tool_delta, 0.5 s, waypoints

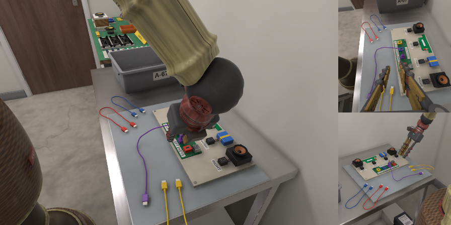R 24 375 403, -15 84 52, 96 0 26, 29. Camera 507, 0 59 81, 100 0 0

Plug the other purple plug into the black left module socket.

R456426475491445527500
